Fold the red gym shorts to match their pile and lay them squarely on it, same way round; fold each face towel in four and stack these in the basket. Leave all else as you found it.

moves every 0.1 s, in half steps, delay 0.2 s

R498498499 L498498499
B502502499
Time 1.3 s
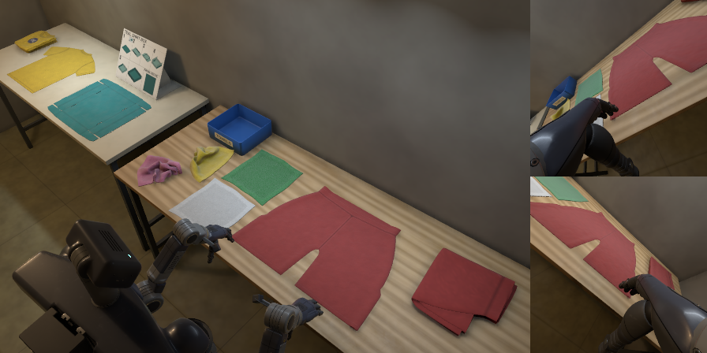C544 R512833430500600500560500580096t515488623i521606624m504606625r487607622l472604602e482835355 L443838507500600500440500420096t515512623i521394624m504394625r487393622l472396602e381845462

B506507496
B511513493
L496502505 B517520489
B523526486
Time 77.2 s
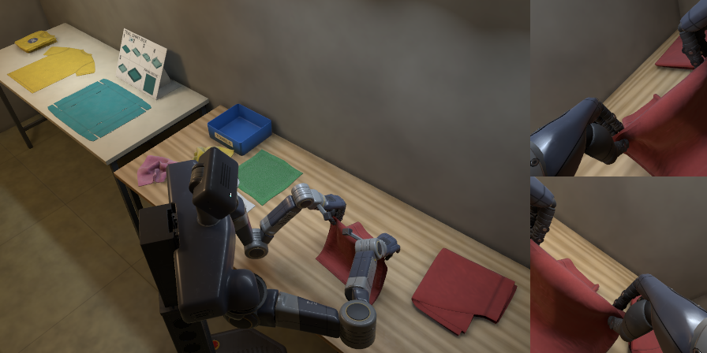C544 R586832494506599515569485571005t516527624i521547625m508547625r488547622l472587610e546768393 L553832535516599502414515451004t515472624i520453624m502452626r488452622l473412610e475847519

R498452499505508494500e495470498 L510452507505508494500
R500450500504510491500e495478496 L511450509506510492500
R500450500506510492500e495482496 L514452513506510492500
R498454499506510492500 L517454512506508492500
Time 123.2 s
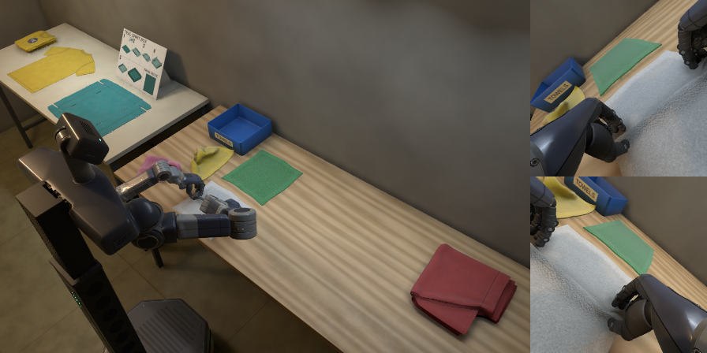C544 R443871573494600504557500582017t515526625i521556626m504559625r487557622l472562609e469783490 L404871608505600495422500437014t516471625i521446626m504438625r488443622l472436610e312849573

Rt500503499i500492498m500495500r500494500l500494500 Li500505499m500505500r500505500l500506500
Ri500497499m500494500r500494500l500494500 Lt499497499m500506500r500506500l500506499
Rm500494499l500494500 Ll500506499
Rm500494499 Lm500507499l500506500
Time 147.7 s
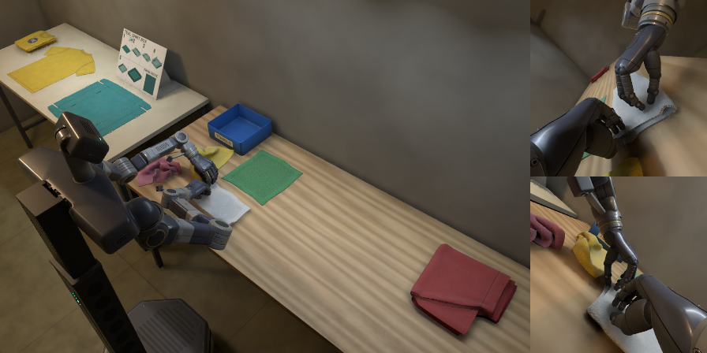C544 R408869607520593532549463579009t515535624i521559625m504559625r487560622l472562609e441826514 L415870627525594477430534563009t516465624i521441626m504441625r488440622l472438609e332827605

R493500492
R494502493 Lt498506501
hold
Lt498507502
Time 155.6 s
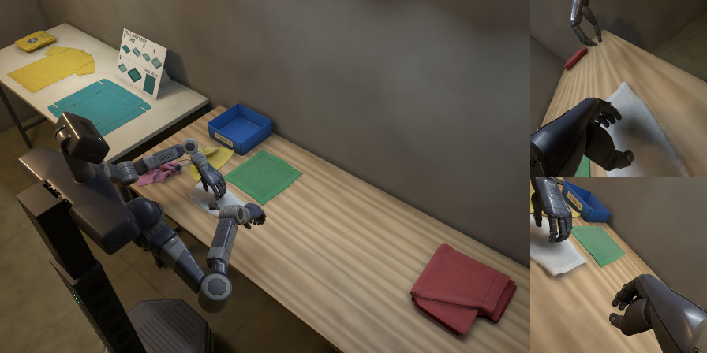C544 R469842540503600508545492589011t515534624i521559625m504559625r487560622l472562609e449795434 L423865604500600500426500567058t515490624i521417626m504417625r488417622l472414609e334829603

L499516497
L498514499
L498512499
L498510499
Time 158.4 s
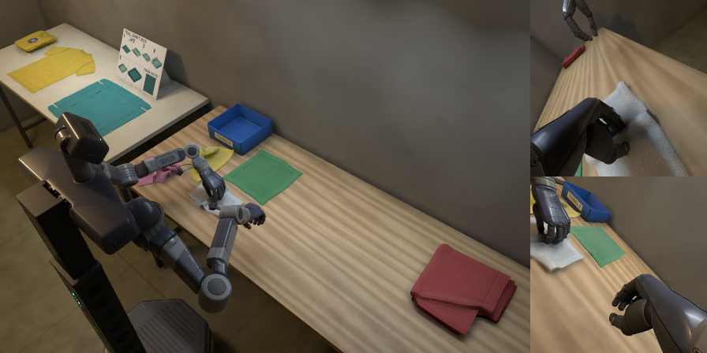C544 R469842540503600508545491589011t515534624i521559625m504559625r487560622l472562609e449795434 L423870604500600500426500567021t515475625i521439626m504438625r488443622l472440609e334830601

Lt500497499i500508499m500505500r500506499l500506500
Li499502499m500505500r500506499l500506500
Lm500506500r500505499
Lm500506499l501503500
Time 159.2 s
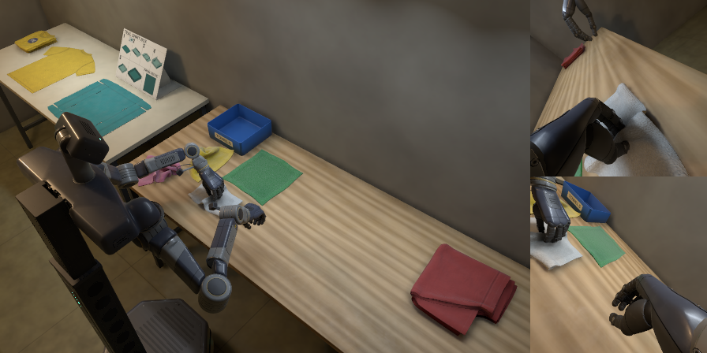C544 R469842540503600508545491589011t515534624i521559625m504559625r487560622l472562609e449795434 L423870604500600500426500567014t515474625i521444625m504447626r487452622l473451610e334830601

Lt503468487r500501500
L497506501
Lt503470487i499516493m500509496r500503500l500501500
Li500517493
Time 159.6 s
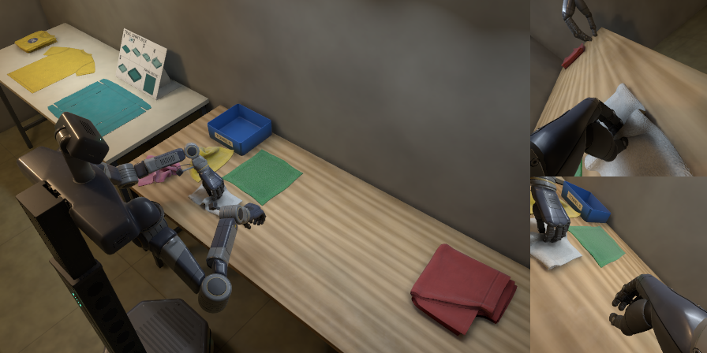C544 R469842540503600508545492589011t515534624i521559625m504559625r487560622l472562609e449795434 L423870604500600500426500567005t515467624i520446625m504447625r487450622l472450610e334830601

Lt504470487m501510496l500501500
Lt504469487
Li498517493
Lm501510496
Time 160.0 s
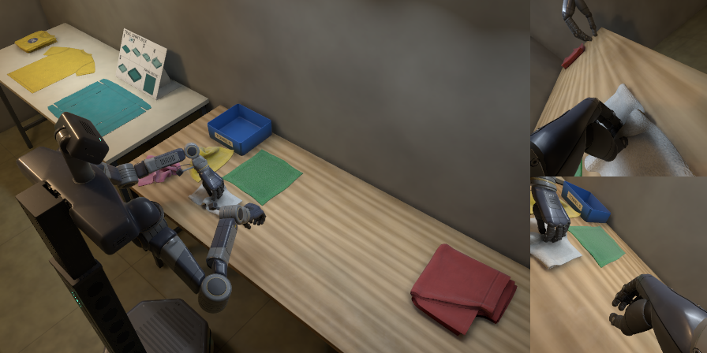C544 R469842540503600508545492589011t515534624i521559625m504559625r487560622l472562609e449795434 L424870604500600500426500567004t517468624i523448625m504449625r487451622l472451610e334830601

hold
Lt503468486i501518492
Lm500510495
hold
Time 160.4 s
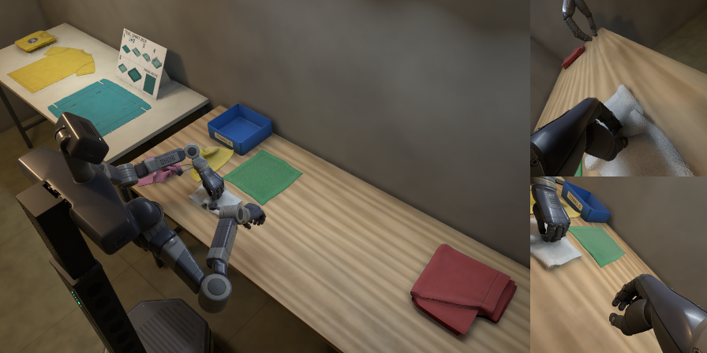C544 R469842540503600508545491589011t515534624i521559625m504559625r487560622l472562609e449795434 L424870604500600500426500567004t516468624i518448625m505449625r487452622l472451610e334830601

Lt503467486
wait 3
L496498500i500519492
L496488500
L497478501m500511495e501490512
L497470501t502466486
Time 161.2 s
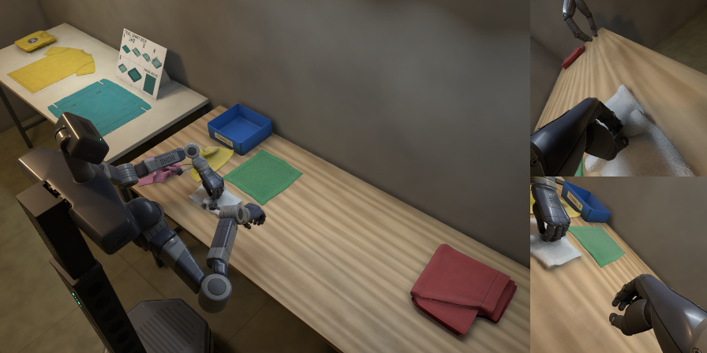C544 R469842540503600508545492589011t515534624i521559625m504559625r487560622l472562609e449796434 L423869604500600500426500567004t517468624i522448626m505449626r487452622l472451610e334830601

L496466498
L496464498t502465485i497518492
L498460499i497519492m502511495
L497458501
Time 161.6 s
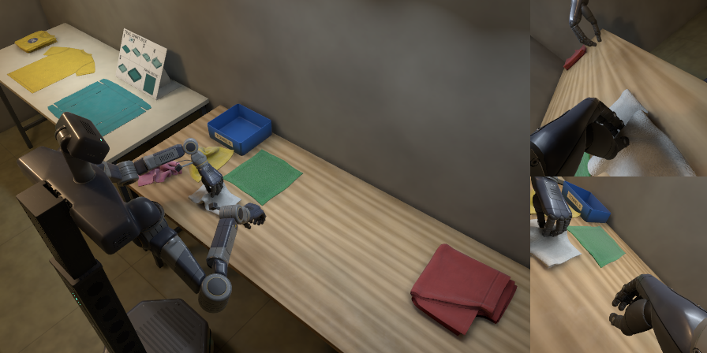C544 R469842540503600508545492589011t515534624i521559625m504559625r487560622l472562609e449795434 L423862604500600500426500567003t517468625i522448626m503450626r487452622l472451610e334828604

L497456501m502512494
L496454500t503464485i499520491
L496450500500498500500
L494446504500496500500
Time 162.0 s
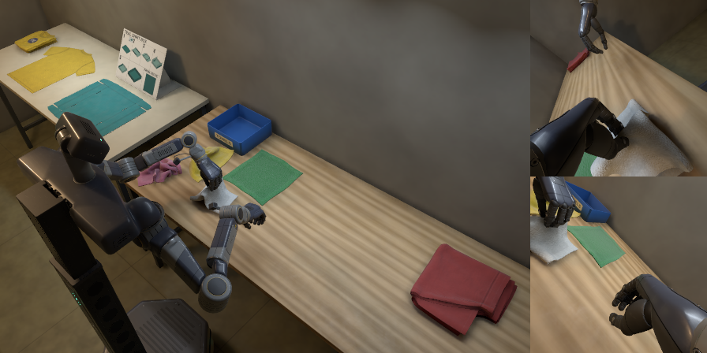C544 R469842540503600508545492589011t515534624i521559625m504559625r487560622l472562609e449795434 L423853604500600500426500567003t517468625i520449626m508450626r487452622l472451610e335825606

L490446507500496500500t502464484
L487446510500496500500e500476520
L484450511500496500500
L484454511500496500500
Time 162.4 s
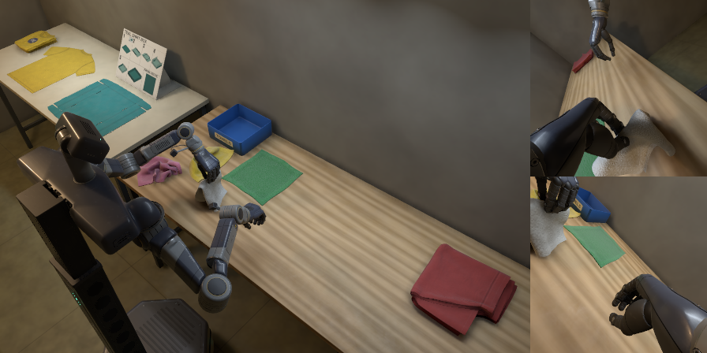C544 R469842540503600508545492589011t515534624i521559625m504559625r487560622l472562609e449796434 L422841605500600500424500565003t517468625i521449626m508450627r487452622l472451610e336821610

L484458512499492502500
L483460514501488503500
L479464517503486503500
L476466520501486503500
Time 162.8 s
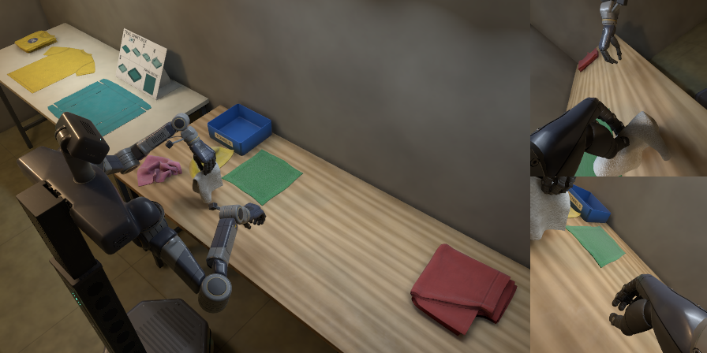C544 R469842540503600508545492589011t515534624i521559625m504559625r487560622l472562609e449796434 L418831608499600501420499560003t517468625i521449626m508450627r487452622l472451610e335817612

L472468525501486503500
L471468526503486503500
L471472526503488503500
L470476528501488503500
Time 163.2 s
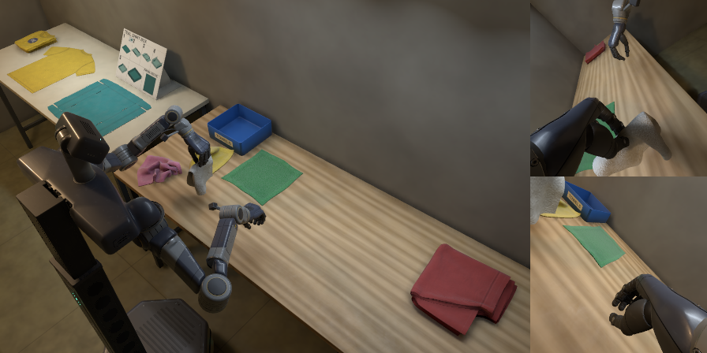C544 R469842540503600508545492589011t515534624i521559625m504559625r487560622l472562609e449796434 L413824614496600502414496551003t517468625i521449626m508450627r487452622l472451610e332815615

L467478529501488503500
L467480529501490503500e479486513
L468482527501490503500
L470484528501490503500
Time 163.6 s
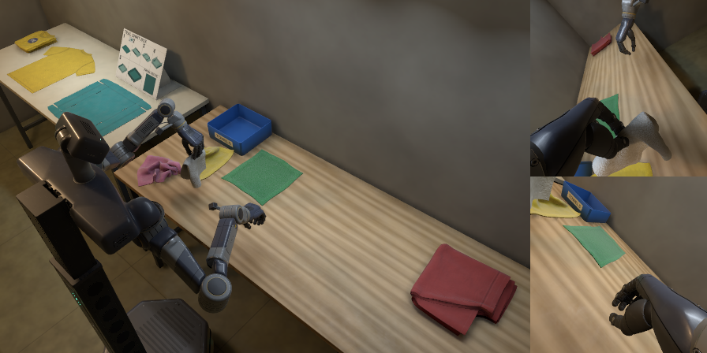C544 R469842540503600508545492589011t515534624i521559625m504559625r487560622l472562609e449796434 L406819620494600502410494543003t516468625i521449626m508450627r487452622l472451610e328812617

L472488525501492503500
L474490524501492503500
L476492520502492501500
L479494517502494501500
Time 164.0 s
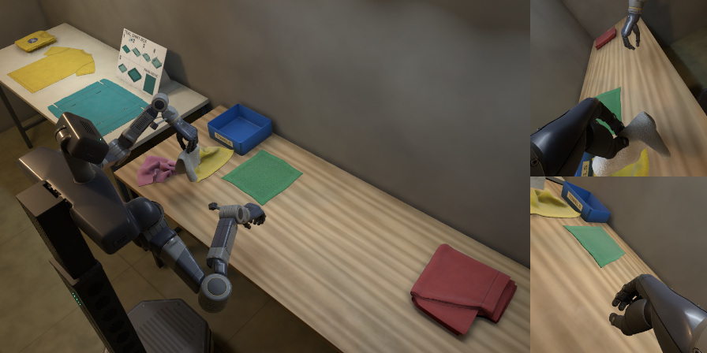C544 R469842540503600508545492589011t515534624i521559625m504559625r487560622l472562609e449796434 L400816626492600502407492537003t516468625i521449626m508450627r487452622l472451610e325811619

L487496510
hold
hold
hold
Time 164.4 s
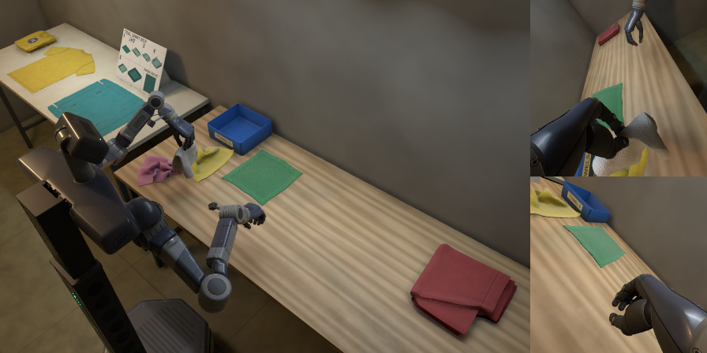C544 R469842540504600508545492589011t515534624i521559625m504559625r487560622l472562609e449796434 L397816629492600503406491534003t516468625i521449626m508450627r487452622l472451610e323811619

hold
hold
hold
hold
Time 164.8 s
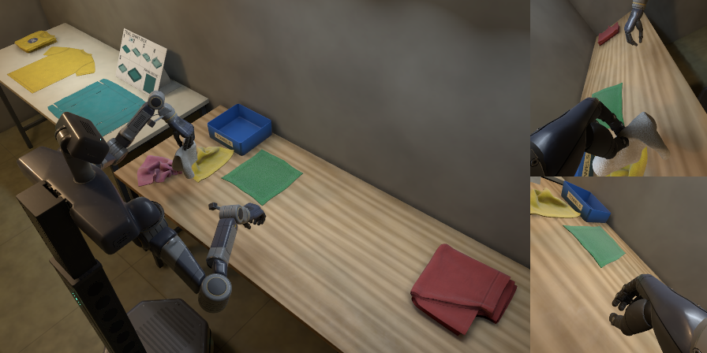C544 R469842540503600508545492589011t515534624i521559625m504559625r487560622l472562609e449796434 L397816628492600503407491534003t516468625i521449626m508450627r487452622l472451610e323811619

hold
hold
hold
hold
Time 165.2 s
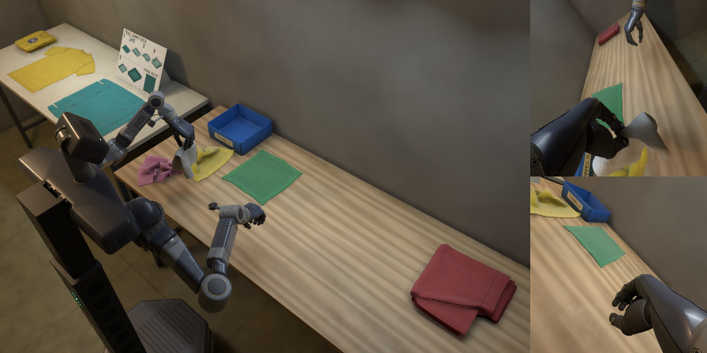C544 R469842540503600508545492589011t515534624i521559625m504559625r487560622l472562609e449796434 L397816628492600503407491534003t516468625i521449626m508450627r487452622l472451610e323811619

hold
hold
hold
hold
